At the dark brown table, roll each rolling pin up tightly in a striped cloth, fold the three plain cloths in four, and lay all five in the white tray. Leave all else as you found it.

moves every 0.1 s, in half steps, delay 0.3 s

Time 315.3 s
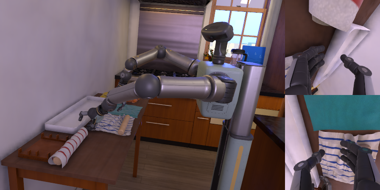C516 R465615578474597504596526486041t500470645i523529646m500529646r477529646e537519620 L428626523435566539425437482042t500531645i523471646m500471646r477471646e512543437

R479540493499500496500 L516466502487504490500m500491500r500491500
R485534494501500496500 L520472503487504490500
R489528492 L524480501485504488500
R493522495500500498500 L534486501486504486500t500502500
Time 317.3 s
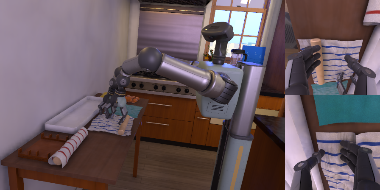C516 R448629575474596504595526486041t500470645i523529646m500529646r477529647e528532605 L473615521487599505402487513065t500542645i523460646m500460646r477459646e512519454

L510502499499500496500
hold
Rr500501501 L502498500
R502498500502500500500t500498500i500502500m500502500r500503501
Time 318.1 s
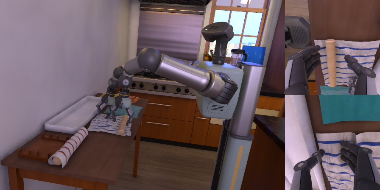C516 R446628575474597504596526486044t500469645i523531646m500531646r477532647e528532604 L481617520497600500401497514065t500542645i523460646m500460646r477459646e512520456

R536474491499496490500t500496500 L504502501500498498500
R546482488500496488500m500501500 L502504500
R558486486500496488500 L502504502500496500500
R569488483500496488500r500499500e509480511 L504504503
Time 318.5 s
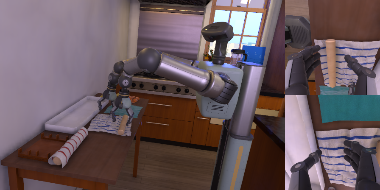C516 R452620573481598503597519489061t500461645i523539646m500539646r477539646e529527604 L481617520498600500401498513065t500542645i523460646m500460646r477459646e512520456

R575490482500496488500 L504504501500496498500
R573492482498496486500 L504506501500496498500
R565494482498494488500 L504510503498496498500
R556496487499496490500 L506514503498494498500
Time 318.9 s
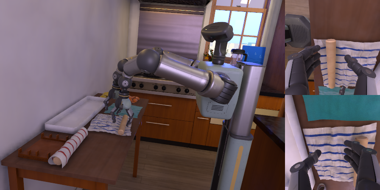C516 R466618569489599502599511492062t500460645i523539646m500539646r477539646e531522608 L482618521498600500401498510065t500542645i523460646m500460646r477459646e511521456

R548504490499496492500 L506516501
R540512491499496494500 L504516501500496500500
R531522492499498494500 L502516500
R521526495 L502518500500498500500
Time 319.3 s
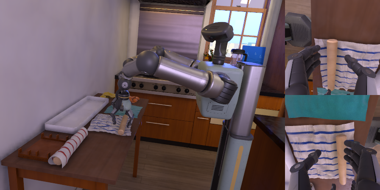C516 R478617566497600500600503495062t500460645i523539646m500539646r477539646e533521612 L482622521500600500400500507065t500542645i523460646m500460646r477459646e510523458

R512528498500500498500 L504520501500498500500e497508506
R508528499 L504522501502498500500
R504530499 L502522502
R502528498 L502522500500498500500
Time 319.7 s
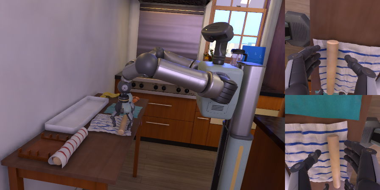C516 R483623565500600500600500496062t500460645i523539646m500539646r477539646e533524613 L482626521500600499400500505065t500542645i523460646m500460646r477459646e510526459

R502518498 L502512500
hold
hold
hold
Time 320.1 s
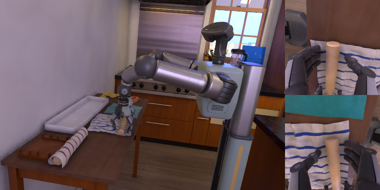C516 R483629565500600500600500496062t500460645i523539646m500539646r477539646e532527613 L482630522500600500400500504065t500542645i523460646m500460646r477459646e509528459

Rt500502500i500498500m500498500r500498500 Lt500498500i500502500m500502500r500502500
R502498500t500505500i500495500m500495500r500495500 Lt500494500i500505500m500505500r500505500
Rt500509500i500491500m500491500r500492500 Lt500491500i500509500m500509500r500509500
Rt500511500i500489500m500489500r500489500 Lt500489500i500511500m500511500r500511500
Rt500512500i500488500m500488500r500488500 Lt500488500i500512500m500512500r500512500
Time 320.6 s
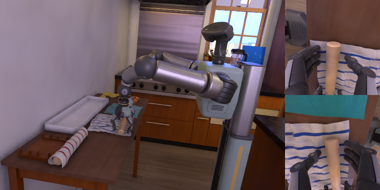C516 R483629565500600500600500496061t500460645i523538646m500538646r477538646e532527613 L482630522500600500400500504064t500542645i523460646m500460646r477460646e509528459

Rt500505500i500496500m500497500r500496500 Lt500488500i500512500m500512500r500512500
Rt500504499i500498500m500498500r500498500 Lt500498500i500501500m500501500r500501500
Rt500501500i500499500m500499500r500499500 Lt500495499i500502500m500502500r500503500
Ri500495500m500495500r500495500 Lt500492498i500503499m500503499r500503499
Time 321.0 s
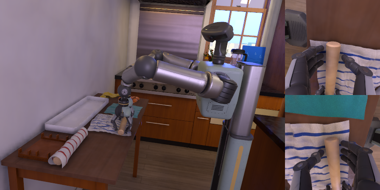C516 R483629565500600500600500496038t500471645i523527646m500526647r477527646e532527613 L482630522500600500400500504041t500531645i523472646m500472646r477472647e509528459

Lt500489497i500506499m500506499r500506499
Rt500501500i500501500m500499500r500499500 Li500506499m500506499
Rt500506499i500500499 Lt500490498i500506499r500505499
Rt500510497i500498499m500498499r500498499 Li500506499
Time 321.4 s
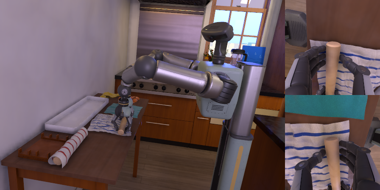C516 R483629565500600500600500496034t500472645i523524647m500524647r477525647e532527613 L482630522500600500400500504032t500526644i523475646m500475646r477476646e509528459

Rt500511497i500496499m500496499r500496499 Lr500505499
Ri500495499m500495498r500495498 Lt500490497
Rt500510497i500494499m500494498r500493498
hold
Rm500494499r500494499
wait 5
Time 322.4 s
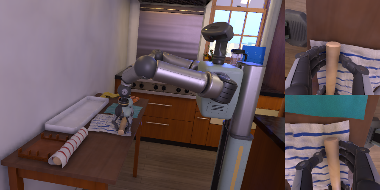C516 R483629565500600500600500496031t500475644i523523646m500524646r477524646e532527613 L482630522500600500400500504031t500525645i523476647m500476646r477476646e509528459

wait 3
R502496500
R500492500 L502492500
R500486500 L500486500
R498484502 L498486500
R496486503 L494488501
R487488506500498500500 L487488506
R479490509 L481490510500498500500
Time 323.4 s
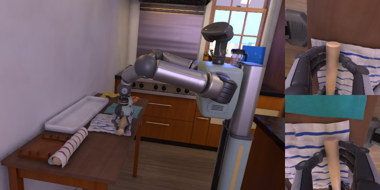C516 R482627565500600500600500496031t500475644i523523646m500524646r477524647e532526613 L482628522500600500400500504031t500525645i523476647m500476646r477476646e509527459

R470492512500496500500 L476494511500496500500
R468496514500496500500 L472496510500496500500
R466498514500496500500 L472498512500496500500
R468500512500496502500 L474500511500496500500
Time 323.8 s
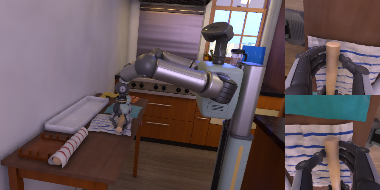C516 R478625567500600500600500498031t500475644i523523646m500524646r477524647e531526611 L478627524500600500400500502031t500525645i523476647m500476647r477476646e509527462

R472502510500496502500 L479504509500496502500
R479504509 L481504508
R487506506 L487506504
R494508503 L494508501500500500500
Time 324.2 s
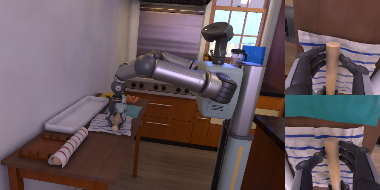C516 R470626570500600500600500501031t500475644i523523646m500524646r477524647e530527607 L471627526500600500400500499031t500525645i523476647m500476647r477476646e509528467

R498510502 L498510500
R500510500 L500510500
R502506500
L502500498
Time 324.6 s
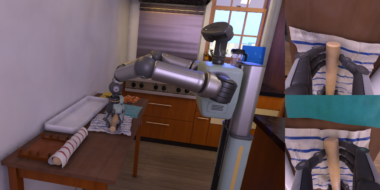C516 R468628571500600500600500501031t500475644i523523646m500524646r477524647e529529606 L469630527500600500400500499031t500525645i523476647m500476647r477476646e509530470

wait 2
R502500500t500505499i500497499m500497499r500497499 Lt500495498i500503499m500503499r500503499
Rt500499500i500499500m500499500r500499500 Lt500499500i500501500m500501500r500501500
Ri500501500m500501500r500501500 Lt500501500i500499500m500499500r500499500
hold
Rt500499500i500502500m500502500r500502500 Lt500501500i500498500m500498500r500498500
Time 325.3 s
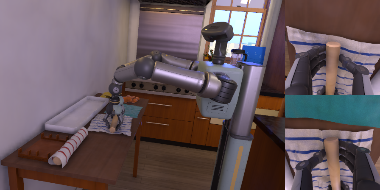C516 R468629571500600500600500501032t500474645i523524646m500524646r477524647e529529605 L469630527500600500400500499032t500525644i523476647m500476646r477476646e509531470

Ri500502500m500502500r500502500 Lm500498500r500498500
Rt500495500i500505500m500505500r500505500 Lt500505500i500495500m500495500r500495500
Rt500493500i500507500m500507500r500507500 L504498501t500508500i500493500m500493500r500493500
hold
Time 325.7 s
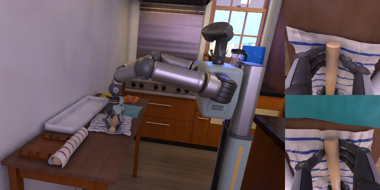C516 R468629571500600500600500501036t500473645i523525646m500526647r477526647e529530605 L469630527500600500400500499035t500527645i523474647m500474647r477474647e509531470

Ri500504500m500504500 Lr500496500
hold
hold
hold
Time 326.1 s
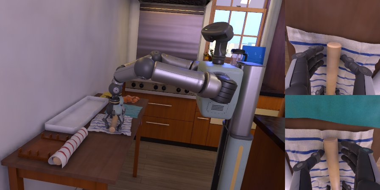C516 R468629571500600500600500501048t500466645i523532646m500532647r477532647e529530606 L469630527500600500400500499049t500534645i523467647m500467647r477468647e509531470

hold
R502500498 L502500498
R502504500 L502504498
R502506500 L502506498500500502500
R502506500 L502506500
R504506499502498502500 L502506500
R504506499 L502504498
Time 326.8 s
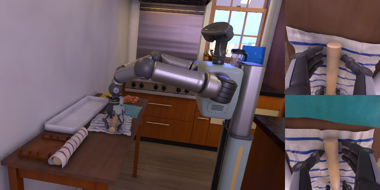C516 R468630571500600500600500501049t500466645i523532646m500533647r477533647e528530605 L469631527500600500400500499050t500535645i523467647m500467647r477467647e509531470

R506504499500500500500 L504504499
R508504499500502500500 L504504499
R510504497500502500500 L506504497500502500500r500499500
R513504496500502500500i500501500m500502500r500502500 L511504495
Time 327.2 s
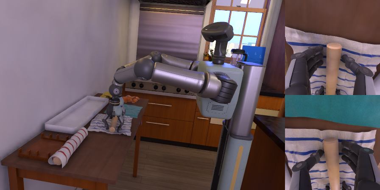C516 R468631571499600500600501502049t500466645i523532646m500532646r477532646e528530605 L469632527499600500400499499049t500535645i523467646m500467647r477468647e508532470

R517504494500504500500e502496502 L513504494500504502500
R523504493500506500500r500503501e501498504 L515504492500504502500m500498500r500498500
R527502492500506500500i500502501m500503501r500503501 L518504488500506500500
R532502490500506500500i500503501r500504501 L522504487500508500500i500497501
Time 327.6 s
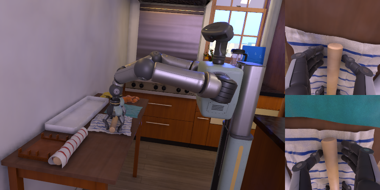C516 R469631570499600500600501500048t500466645i523532646m500532646r477531646e529530606 L470632527499600500400499500049t500535645i523469646m500468646r477468646e508531469

R534504488500506500500 L524504487500508500500m500498501r500498501
R538504487500508500500 L526504487500508500500i500496501m500498501r500498501
R540504487500508500500r500503501 L526504487500508502500
R538504487500508500500 L526504487500508502500i500496501
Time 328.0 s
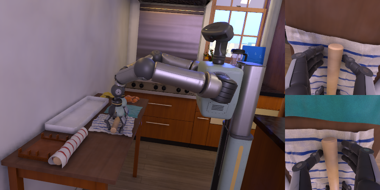C516 R475631568500600500600500496049t500466645i523532646m500533646r477533646e530529610 L474632525499600500400499505049t500535645i523469646m500468646r477468646e509531465

R534504490500508500500 L524504487500506500500i500496501r500497500
R529504492500506500500 L520504489500506500500i500496501m500498501e501496490
R525504491500504500500i500502501 L517504490
R521504493500504500500 L515504492500504500500
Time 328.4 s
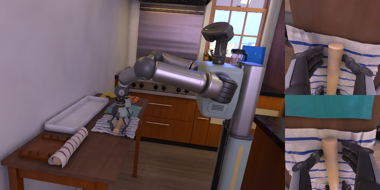C516 R482631566500600500600500490050t500466645i523533647m500533647r477533647e531529613 L478632523499600500401499510049t500535645i523468646m500467647r477467647e509530461

R515504494 L511504493r500501500
R513504496 L509504495500502500500
R510504497500502502500 Li500496500m500497500r500502500
Ri500503500 L506504497
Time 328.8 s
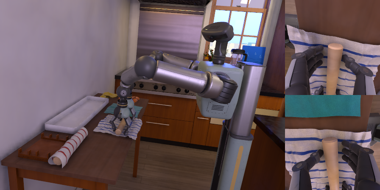C516 R486631564500600500599500487050t500466645i523533647m500534647r477534647e532529614 L481632522499600500401499513049t500535645i523467647m500468647r477465647e509528460

hold
Li500496501
Rr500501500 Li500497501
Rm500500501
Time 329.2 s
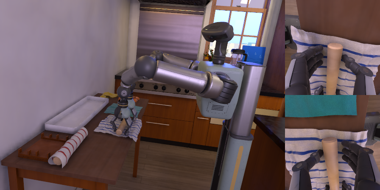C516 R487631564499600500599501486050t500466645i523533647m500534647r477534647e532529615 L482632521499600500401500514050t500535645i523466646m500467646r477467646e509528459

hold
R504500499 L502500498
R504492499m500501500 L504492499
R506488499i500499500m500501500r500499500 L506490497m500500501
R510488499 L510490497i500501500m500501500
R514492498i500498500 L514494498i500503499m500502500
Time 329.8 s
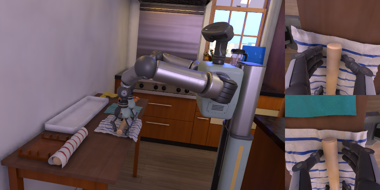C516 R487630564499600500599501486050t500466645i523535647m500533647r477534647e532529615 L482632521500600500401500514052t500535645i523464647m500465647r477467646e509528459

R514496498m500499499 L514496500
R512498500 L512498500
R510498499 L510498497i500501500
R508498499 L508496497
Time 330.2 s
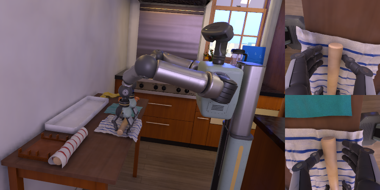C516 R489629563499600500599501486050t500466645i523534647m500533647r477533647e533528617 L484631521499600500401499514050t500535645i523466647m500466647r477467646e509527458

R506496499
R502490498 L502490500
R498482500 L500482500500502502500
R498474500501500504500 L498472500501502506500
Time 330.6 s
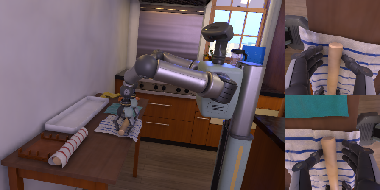C516 R491629563499600500599501486049t500466645i523533647m500532646r477533647e533527617 L485630520499600500401499514050t500535645i523467646m500467647r477467646e510527457

R498466500503500510500 L498466500503500510500
R502464500502500516500e513472510 L500464500502500516500
R504462501503500521500e515472512 L502462500503500521500
R506468499503500521500e513480512 L506466499503500521500
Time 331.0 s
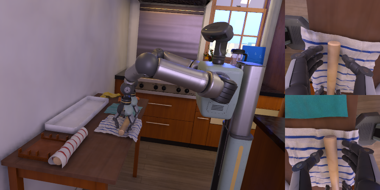C516 R490623563495600501599505486049t500466645i523533647m500532646r477533647e535524618 L485625521495600501401495515050t500535645i523467647m500467647r477467646e511524455

R506476497503500523500 L508474499503500523500
R506484499502500516500 L506486499502500516500
R504494501501500506500
L502498500500498502500
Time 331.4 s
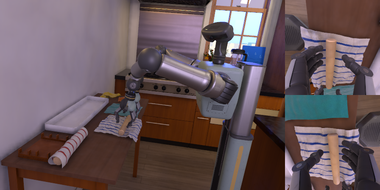C516 R490617563479598503597521486049t500466645i523533647m500532646r477533647e538519621 L485618521479598503403479514050t500535645i523467647m500467647r477467646e513519452

hold
R502498498
hold
hold
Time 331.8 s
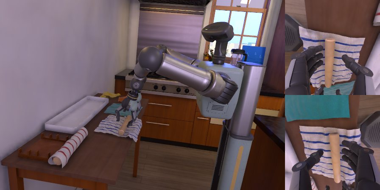C516 R490616563476597503596524486049t500466645i523533647m500532646r477533647e538518621 L485618521476597503404476513050t500535645i523467647m500467647r477467646e513518452

hold
L502500498
hold
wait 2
B495500500
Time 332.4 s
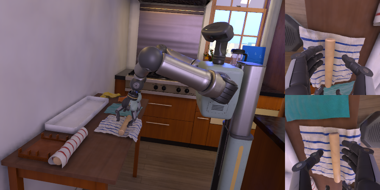C516 R490616563476597503596524486049t500466645i523533647m500532646r477533647e538518621 L485618520476597503404476514050t500535645i523467647m500467647r477467646e513519451

B483500499
B471500498
B469500497
B478500498
hold
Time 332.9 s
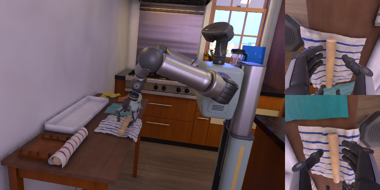C516 R494617563477597503596523486049t500466645i523533647m500532646r477533647e545518621 L489619520477597503404476514050t500535645i523467647m500467647r477467646e519518451

hold
hold
hold
hold
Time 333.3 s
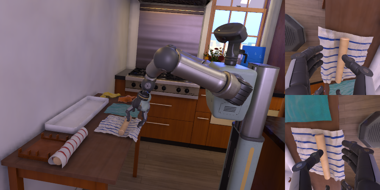C516 R504615562476597504596525486049t500466645i523533647m500533646r477533647e551519620 L499617519475597503404475514050t500535645i523467647m500467647r477467646e525519451

hold
hold
hold
hold
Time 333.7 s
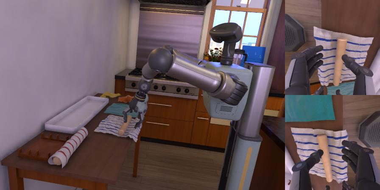C516 R502616562476597504596524486049t500466645i523533647m500533646r477533647e551518620 L497618520476597503404476514050t500535645i523467647m500467647r477467646e524518450

hold
R511502495502500512500t500496500i500503500m500504500r500503500 L511502495502500512500t500504500i500496500m500497500r500496500
R521506493505500525500t500493500i500507500m500507500r500507500 L519506490503500523500t500507500i500493500m500493500r500493500
R527512494504500531500t500490500i500510500m500510500r500509500 L528512490504498529500t500510500i500491500m500491500r500490500
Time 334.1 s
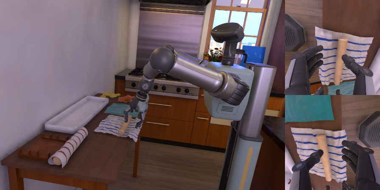C516 R502616562477597504596524486049t500466645i523533647m500533646r477533647e551518620 L497618520476597503404476514050t500535645i523467647m500467647r477467646e524519450

R529518496504498531500 L531518494504498531500i500493500r500493500
R531528498506500531500 L531526498504500531500t500505500
R529534498506500531500r500502500 L527532498504500531500
R523536497504500531500 L523538497504500531500
